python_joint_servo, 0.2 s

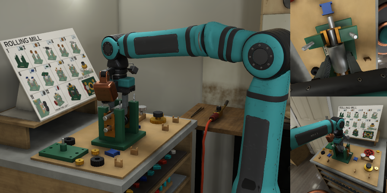R joints 21 -9 108 0 81 -104, 532 -180 120, 0 0 -100, -99 12 0, 40. Camera -54 1172 576, 33 -91 -27, -94 -34 0
arm.servo_j([0.366, -0.155, 1.879, 0.002, 1.418, -1.820])
arm.gripper.move(0.040)

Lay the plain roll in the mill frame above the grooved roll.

arm.servo_j([0.366, -0.155, 1.874, 0.002, 1.422, -1.820])
arm.gripper.move(0.000)
